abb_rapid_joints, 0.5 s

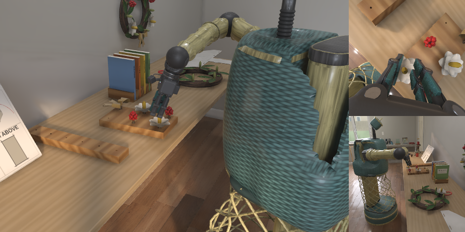R joints 99 25 85 134 78 73 60, 486 118 111, 22 26 -94, 79 -62 1, 29. Torso joints 559. Base. Camera -456 965 684, 64 -64 -43, -70 -71 2
MoveAbsJ [99.2,24.7,84.8,133.8,77.6,73.4,59.9], vmax, fine, tool0;
g_MoveTo 28.7;
Set_torso [559.1];
Set_base [0.0,0.0,0.0];

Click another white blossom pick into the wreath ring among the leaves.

MoveAbsJ [97.5,24.5,83.5,133.7,75.4,72.8,60.1], vmax, fine, tool0;
g_MoveTo 2.5;
